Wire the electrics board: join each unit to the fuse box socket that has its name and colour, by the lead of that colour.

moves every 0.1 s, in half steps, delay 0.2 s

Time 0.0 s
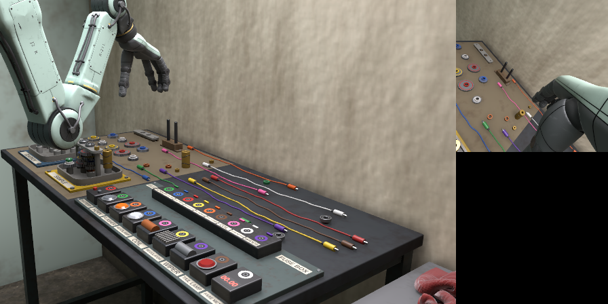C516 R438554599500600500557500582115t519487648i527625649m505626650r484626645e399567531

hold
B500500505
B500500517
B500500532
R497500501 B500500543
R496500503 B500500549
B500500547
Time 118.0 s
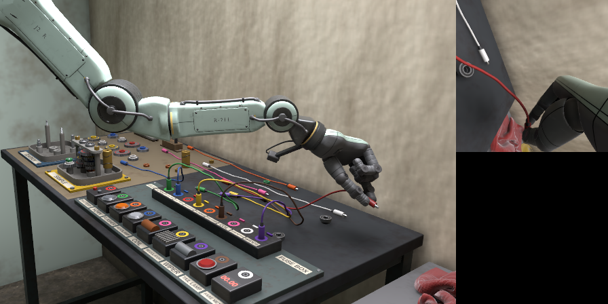C516 R574594494546574452578492562000t518542649i521568651m508553580r487550571e442548500

R412480536t501511497i502488496r500501497
R408478536t502512497i502487496m500501497
R404476535r499501498
R402476534i502488496
R400476530m500500499
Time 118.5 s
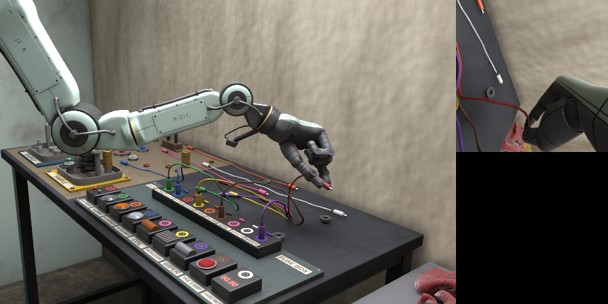C516 R550587504547574452578492562000t518542649i522568651m508554577r487551568e421561503

R401476528
R402476527
R400476526
R400474526
R402474527
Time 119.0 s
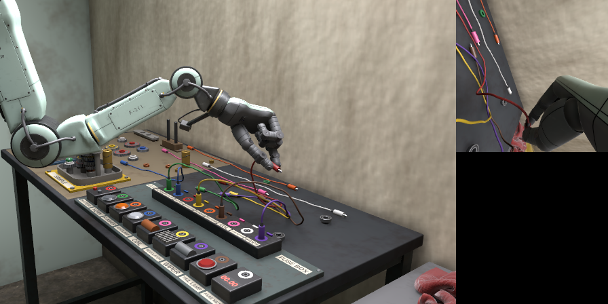C516 R523580513547574452578492563000t518542649i522568651m508554576r486552568e399569504

R402476527
R402476527
R405476524
R412478523
R436484517
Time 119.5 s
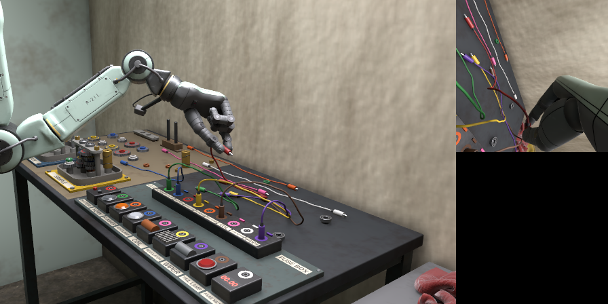C516 R496573520547574452578492562000t518542649i522568651m508554576r486552568e378572501

R472492506
R496498500
Rt502511497i502490497
Rt501508498i501493498
Rt501506498i501494498m500499502r501499502
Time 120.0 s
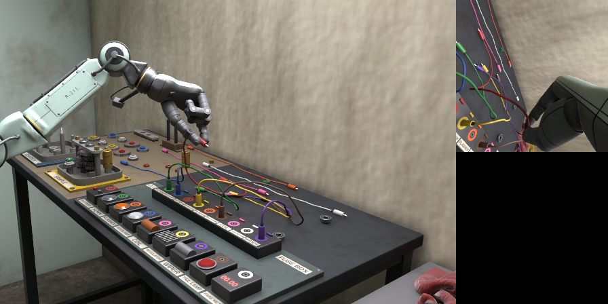C516 R485570523547574451578492562000t518542649i522568651m508554576r486552568e370571498

Rt501507498m500499503r501499503
Rm500499504
Rr500499502
B496500500
B485500500
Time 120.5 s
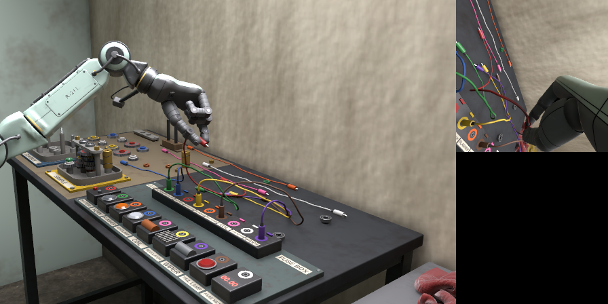C516 R485570523546574451578492562000t518542649i522568651m508553579r487551570e370571498

B471500500
B460500501
B458500501
B463500501
B475500500
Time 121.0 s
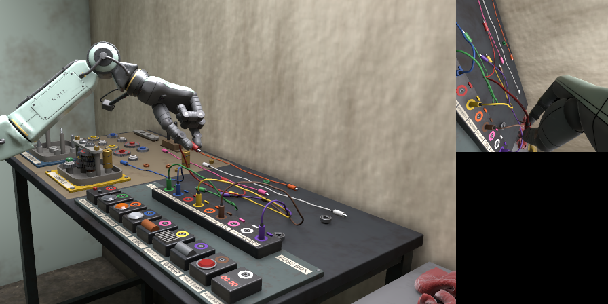C516 R479570511546574451578492562000t518542649i522568651m508553580r487550571e366571487

hold
hold
hold
hold
hold
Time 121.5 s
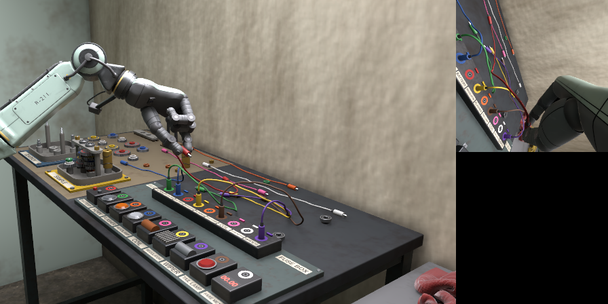C516 R476570503546574451578492562000t518542649i522568651m508553580r487550571e361571477

hold
hold
hold
hold
R498508499e500508500
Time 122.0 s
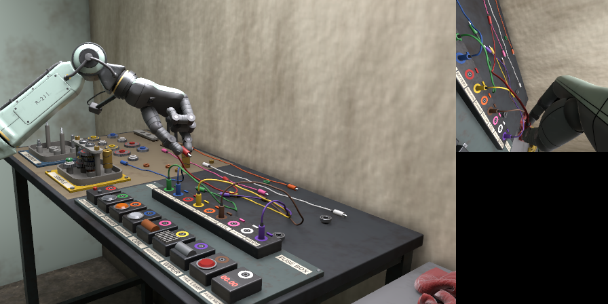C516 R476570503546574451578492562000t518542649i522568651m508553580r487550571e362571477

R499520497e500522500
R500534500e500536500
R501546503e498540499
R502552501e495540497
R500546500e496540498
